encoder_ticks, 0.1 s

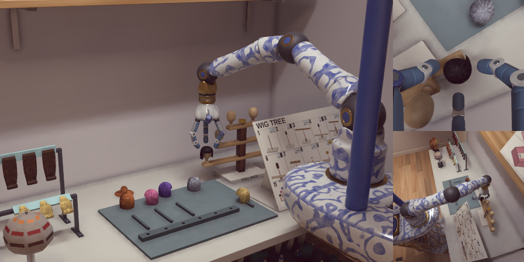R joints 14 63 40 65 -39 65 -1, 653 60 155, 0 -1 -100, 89 46 0, 56, tips 0 -36 147, 31 18 147, -31 18 147. Torso joints 588. Base. Camera -735 1090 747, 78 -55 -30, -58 -82 1
2204,2759,2499,2791,1601,2783,2038,56,0,-36,147,31,18,147,-31,18,147,588,0,0,2048

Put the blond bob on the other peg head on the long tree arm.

2196,2711,2507,2863,1609,2768,2161,56,0,-36,147,31,18,147,-31,18,147,588,0,0,2048
